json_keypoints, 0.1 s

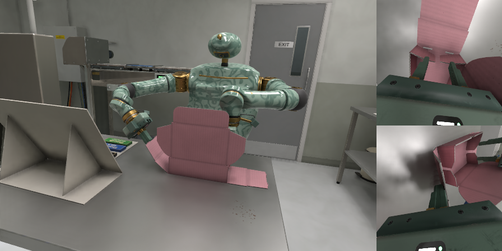R 569 -201 75, 16 70 -70, -2 71 71, 0. L 564 88 71, 1 -1 -100, 100 1 1, 49. Base. Camera 1331 143 400, -93 -24 -28, -27 96 4
{"right": {"points": [549.6, -285.3, 159.0, 569.3, -208.5, 68.3, 569.0, -194.4, 82.4]}, "left": {"points": [562.0, 88.8, 190.7, 598.3, 88.5, 71.2, 528.9, 87.6, 70.2]}, "base": [0.0, 0.0, 0.000]}

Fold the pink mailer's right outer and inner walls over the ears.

{"right": {"points": [550.9, -285.1, 157.3, 570.7, -208.6, 66.4, 570.4, -194.1, 80.8]}, "left": {"points": [564.2, 90.3, 179.7, 599.6, 90.2, 59.8, 529.3, 89.3, 59.7]}}
